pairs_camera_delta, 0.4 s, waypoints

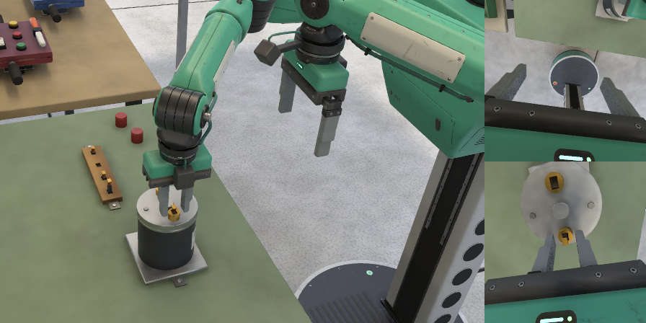R -124 82 1130, -12 79 60, 91 -16 39, 30. L 93 -55 944, -10 79 60, -39 -59 71, 110. Camera 914, 10 -79 -60

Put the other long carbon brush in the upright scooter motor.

R: position x=-27 y=-51 z=+11 | L: position x=+0 y=+0 z=+0
